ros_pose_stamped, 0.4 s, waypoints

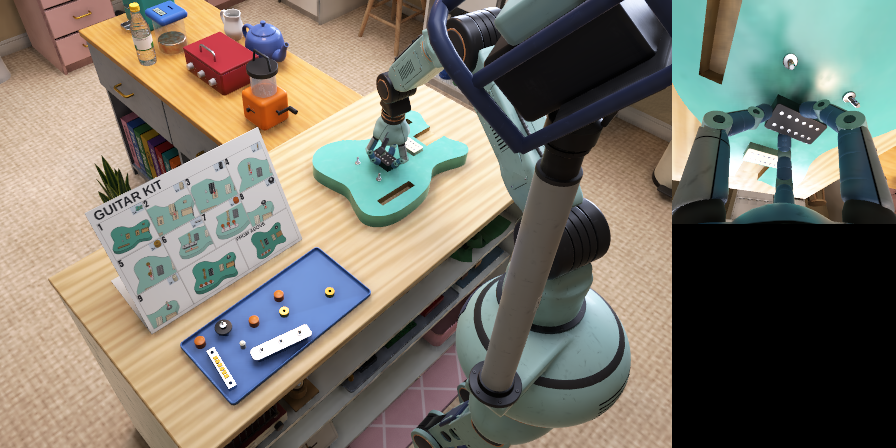R 545 -177 67, 6 -7 -100, 100 -5 7, 37, tips 0 -23 145, 24 15 146, -23 14 146. Base. Camera -225 743 1105, 49 -47 -74, -68 -73 1
pose: {position: {x: 0.5451, y: -0.1774, z: 0.0670}, orientation: {x: 0.725, y: 0.687, z: -0.001, w: 0.046}}
gripper: {position: 0.0367}
thumb: {thumb_x: 0.0000, thumb_y: -0.0232, thumb_z: 0.1453}
index: {index_x: 0.0243, index_y: 0.0147, index_z: 0.1462}
middle: {middle_x: -0.0234, middle_y: 0.0142, middle_z: 0.1464}
base: {forward: 0.0000, left: 0.0000, turn_left: 0.000}

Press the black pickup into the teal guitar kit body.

pose: {position: {x: 0.5466, y: -0.1787, z: 0.0630}, orientation: {x: 0.726, y: 0.687, z: 0.011, w: 0.015}}
gripper: {position: 0.0227}
thumb: {thumb_x: 0.0000, thumb_y: -0.0082, thumb_z: 0.1383}
index: {index_x: -0.0025, index_y: 0.0030, index_z: 0.1332}
middle: {middle_x: 0.0036, middle_y: 0.0024, middle_z: 0.1332}
base: {forward: -0.0008, left: -0.0002, turn_left: 0.000}
